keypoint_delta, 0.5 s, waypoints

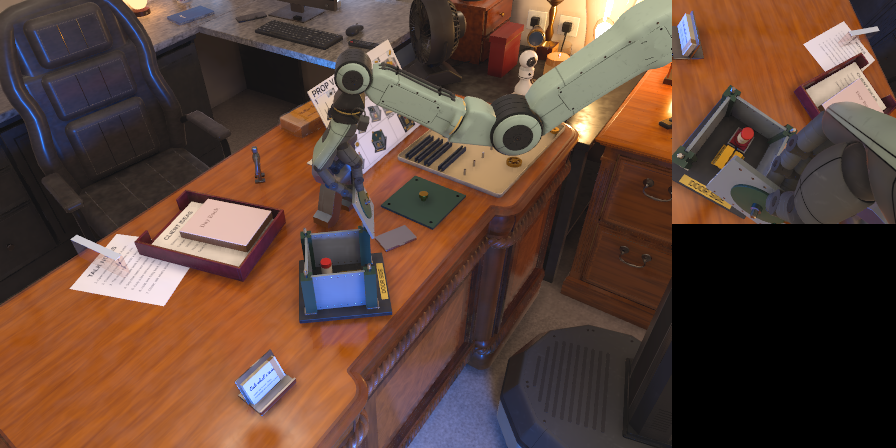R -21 717 964, 41 91 0, -91 41 0, 0, tips 20 45 148, 31 65 149, 12 64 150, -14 51 68. Base. Camera 983, -5 65 76, 100 8 0

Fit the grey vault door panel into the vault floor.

R479532443504497507512495506t502525490i497489495m496485491r500500500 B500500500
